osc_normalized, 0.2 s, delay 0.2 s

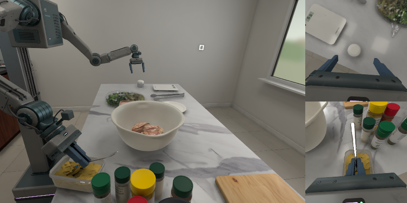R 447 -792 74, 65 -23 -73, -26 -96 7, 6. L 707 283 140, 15 -36 -92, -95 -32 -3, 110. Camera 574 -1234 462, 17 91 -38, 98 -17 5

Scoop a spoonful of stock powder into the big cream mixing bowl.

[0.029, -0.004, 0.032, 0.043, 0.199, 0.000, 1.00, 0.002, -0.001, -0.001, 0.000, 0.000, 0.000, -1.00]
